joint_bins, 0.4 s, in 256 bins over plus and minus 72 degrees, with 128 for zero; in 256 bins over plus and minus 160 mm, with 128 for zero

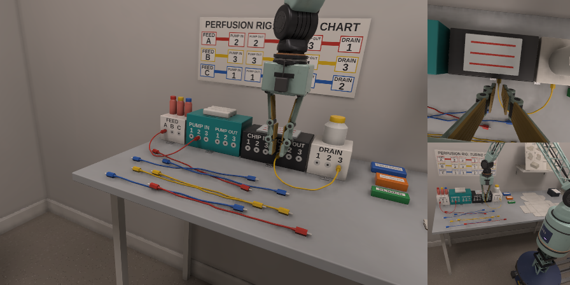R joints 47 43 110 0 26 46, 531 -529 77, 0 0 -100, -100 3 0, 19. Torso joints 164. Base. Camera 358 259 343, 42 -85 -32, -89 -46 6

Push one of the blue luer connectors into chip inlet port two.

125 125 139 129 121 187 28 128 128 128 128
